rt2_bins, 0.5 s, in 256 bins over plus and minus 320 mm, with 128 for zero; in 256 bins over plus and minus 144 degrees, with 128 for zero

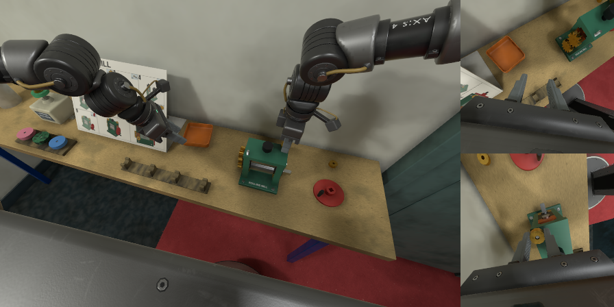R 512 -72 1026, 0 0 -100, -99 16 0, 27. L 464 247 1046, 33 -39 -86, -76 -65 0, 41. Base. Head 12 54. Camera 121 15 1483, 57 13 -81, 21 -98 0

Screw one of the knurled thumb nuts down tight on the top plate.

0 128 128 128 128 128 74 255 128 128 128 128 128 128 161 128 128 128 128 128
